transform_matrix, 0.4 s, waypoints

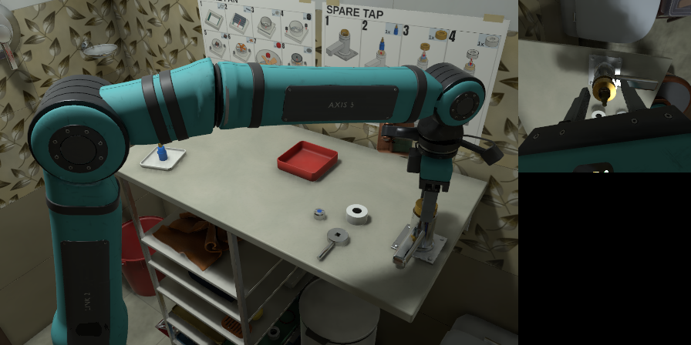R 427 -571 103, 0 0 -100, -100 -3 0, 55. Camera -261 -525 629, 76 32 -56, 34 -94 -7
matrix: 0.032 -0.999 -0.002 0.427 -0.999 -0.032 0.001 -0.571 -0.001 0.002 -1.000 0.103; gripper: 0.055

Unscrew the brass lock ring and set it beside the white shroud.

matrix: -0.835 -0.551 -0.001 0.427 -0.551 0.835 0.001 -0.571 0.001 0.001 -1.000 0.102
